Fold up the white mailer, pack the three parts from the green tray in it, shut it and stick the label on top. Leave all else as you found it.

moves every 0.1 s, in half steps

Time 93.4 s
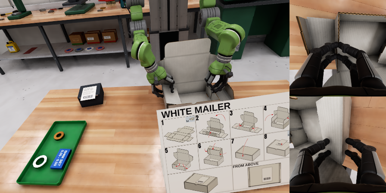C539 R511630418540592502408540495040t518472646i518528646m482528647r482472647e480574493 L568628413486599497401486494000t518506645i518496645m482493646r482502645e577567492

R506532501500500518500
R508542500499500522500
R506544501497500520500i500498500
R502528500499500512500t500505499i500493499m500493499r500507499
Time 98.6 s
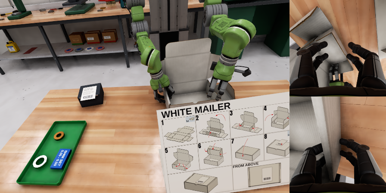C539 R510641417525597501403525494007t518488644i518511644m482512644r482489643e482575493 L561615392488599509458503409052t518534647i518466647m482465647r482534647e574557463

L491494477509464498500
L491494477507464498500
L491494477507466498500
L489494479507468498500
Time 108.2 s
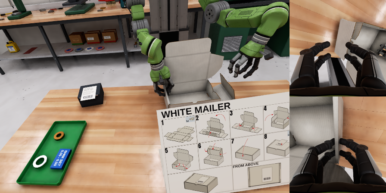C539 R509630417521598501402521492003t519491646i518510645m482510645r482490646e483573492 L597611419469595496407469480039t518528647i518472647m482473647r482528646e586561490

L544514556492532506500
L526508535495520503500
L509504513
hold
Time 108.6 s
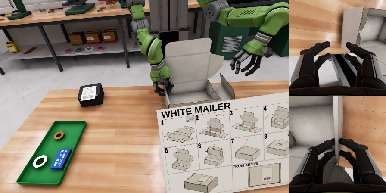C539 R509630417521598501402521492003t519491646i518510645m482510645r482490646e483573492 L602613425466594497406466493039t518528647i518472647m482473647r482528646e586560494

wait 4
L498500500
hold
hold
hold
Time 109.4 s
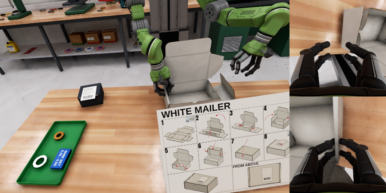C539 R509630417521598501402521492003t519491646i518510645m482510645r482490646e483573492 L602613425466594497406466492039t518528647i518472647m482473647r482528646e586560494

L496534499
Rm500464477r500537474 L495570497
L495586497500502500500
L496586499
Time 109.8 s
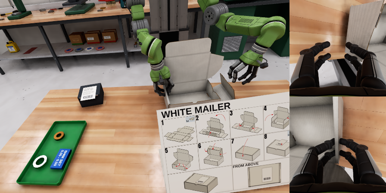C539 R509630417521598501402521492003t519491646i518510645m482510645r482490646e483573492 L601625424466594498406466493039t518528647i518472647m482473647r482528646e586564493

L494586499499500498500
L492580498499500498500
L484550498498500500500
L475518500497500503500
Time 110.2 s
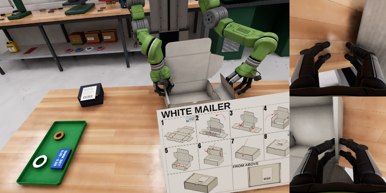C539 R509630417521598501402521492003t519491646i518510645m482510645r482490646e483573492 L599640424466594498406466493039t518528647i518472647m482473647r482528646e586568493

L475490500498500510500
L479478501498500516500
L475472500500500516500
L471470499499500514500
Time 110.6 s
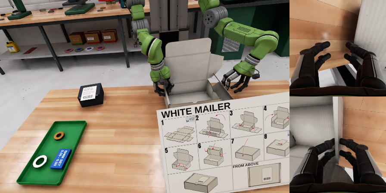C539 R509630417521598501402521492003t519491646i518510645m482510645r482490646e483573492 L593636424457590497410457494039t518528647i518472647m482473647r482526646e586568493

L468468498500500510500r500503501
L462468497500500506500
L457472498
L455476497500500502500r500503501
